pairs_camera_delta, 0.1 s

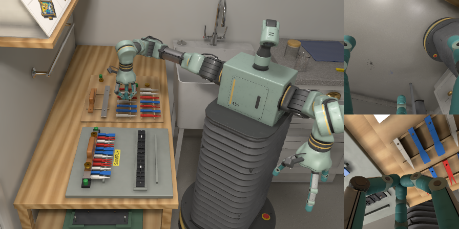R -216 -82 1639, -7 82 56, 84 -26 47, 1, tips 0 -11 142, 7 3 141, -6 3 141. L 379 205 1012, -7 82 57, -81 -38 45, 142, tips 0 82 147, 71 -41 147, -71 -41 147. Base. Camera 1818, 7 -82 -57

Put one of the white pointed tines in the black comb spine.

R: position x=-8 y=-4 z=+10 rotation rx=+0.7 ry=-1.7 rz=-0.9 grip=+24 thumb thumb_x=+0 thumb_y=-9 thumb_z=+4 index index_x=+11 index_y=+7 index_z=+6 middle middle_x=-11 middle_y=+7 middle_z=+6 | L: position x=+0 y=+0 z=+0 | base forward=+0 left=+0 turn_left=+0.0
